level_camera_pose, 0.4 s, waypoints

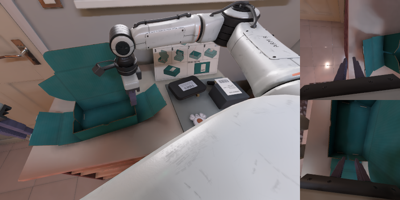R -80 388 317, -3 100 7, -33 -8 94, 39. L -487 424 168, 14 99 5, 93 -14 34, 22. Base. Head -31 52. Camera 1332, 0 78 62, 100 0 0
R480597329497600507467492594039 L378606292514599505593486534022 B500500500 E500500

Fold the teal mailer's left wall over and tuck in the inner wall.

R480598329498600508467492594039 L386598294524597508591475532050
